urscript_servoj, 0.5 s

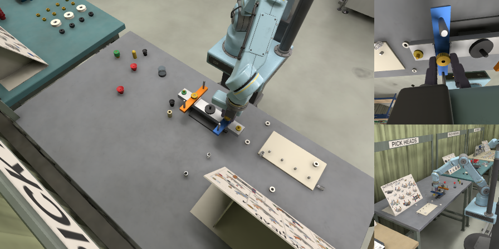R joints -38 32 -16 98 -6 61 -5, 518 234 92, -1 -1 -100, 12 -99 1, 24. Torso joints 481. Base. Camera 950 381 775, -40 -31 -86, -63 77 1
servoj([-0.6680, 0.5582, -0.2749, 1.7147, -0.1124, 1.0611, -0.0808])
rq_move(169)
set_torso([0.481])
set_base([0.000, 0.000, 0.0000])

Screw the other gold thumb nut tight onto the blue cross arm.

servoj([-0.8450, 0.6376, -0.5826, 1.6650, 0.0894, 1.1308, 0.7783])
rq_move(255)
set_base([0.000, 0.000, 0.0001])
